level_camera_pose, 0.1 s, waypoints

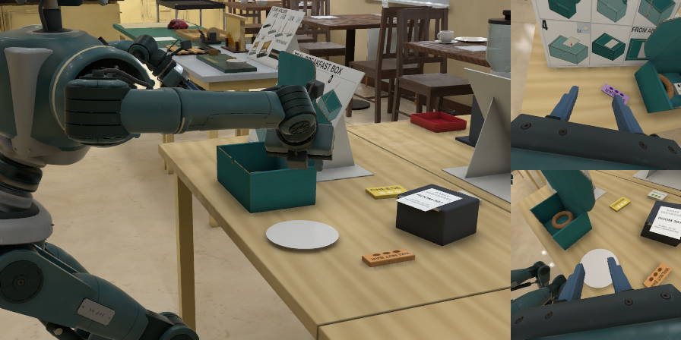R 92 366 1183, 16 64 75, 98 1 -22, 40. L -139 386 1806, 74 67 4, 5 0 -100, 58. Base. Camera 543, 0 31 95, 100 0 0
R523592546516564575598501478040 L465596701574567504505500400058 B500500500

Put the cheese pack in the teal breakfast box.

R523591546516565575598501478040 L465597701574568504505500400058 B524472583
